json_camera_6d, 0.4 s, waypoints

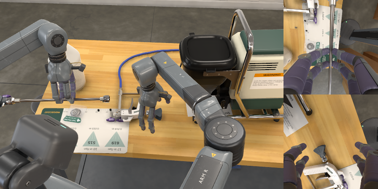R 61 83 1280, 20 65 73, -44 73 -52, 145, tips 22 -82 175, 22 82 176, -22 81 176, -22 -82 176. L -296 15 1162, 2 80 60, 0 60 -80, 3, tips 22 11 175, 22 -11 175, -22 -11 174, -22 11 175. Camera 1090, -2 -67 -74
{"right": {"position": [0.061, 0.083, 1.280], "rotation": [0.875, 0.218, -0.432, -0.440, 0.730, -0.523], "gripper": 0.145, "thumb": [0.022, -0.082, 0.175], "index": [0.022, 0.082, 0.176], "middle": [-0.022, 0.081, 0.176], "ring": [-0.022, -0.082, 0.176]}, "left": {"position": [-0.296, 0.015, 1.162], "rotation": [1.000, -0.013, -0.014, -0.003, 0.604, -0.797], "gripper": 0.003, "thumb": [0.022, 0.011, 0.175], "index": [0.022, -0.011, 0.175], "middle": [-0.022, -0.011, 0.174], "ring": [-0.022, 0.011, 0.175]}}

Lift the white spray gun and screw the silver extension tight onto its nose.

{"right": {"position": [0.022, 0.061, 1.315], "rotation": [0.645, 0.538, -0.543, -0.754, 0.566, -0.334], "gripper": 0.145, "thumb": [0.022, -0.082, 0.175], "index": [0.022, 0.083, 0.176], "middle": [-0.022, 0.082, 0.176], "ring": [-0.022, -0.082, 0.176]}, "left": {"position": [-0.295, 0.014, 1.161], "rotation": [1.000, -0.017, -0.008, 0.004, 0.603, -0.798], "gripper": 0.000, "thumb": [0.022, -0.018, 0.159], "index": [0.023, 0.030, 0.149], "middle": [-0.021, 0.032, 0.142], "ring": [-0.021, -0.029, 0.149]}}
